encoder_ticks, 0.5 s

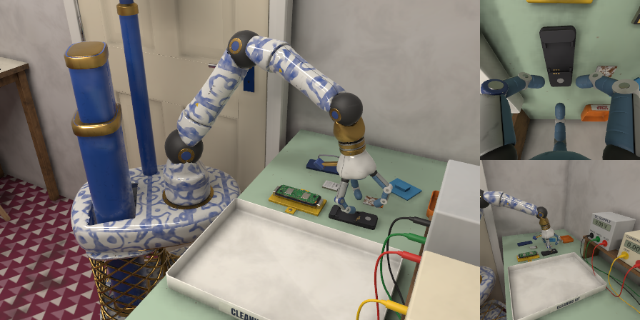R joints -4 29 -58 93 32 57 -84, 479 -325 49, 23 -18 -96, 91 40 14, 53, tips 0 -34 136, 30 18 136, -30 18 135. Torso joints 291. Base. Camera 53 -1119 698, 13 84 -52, 99 -16 -1
2003,2376,1394,3106,2413,2693,1093,53,0,-34,136,30,18,136,-30,18,135,291,0,0,2048

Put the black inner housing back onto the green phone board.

2013,2374,1413,3132,2421,2666,1055,62,0,-38,141,34,20,141,-34,20,141,291,0,0,2048
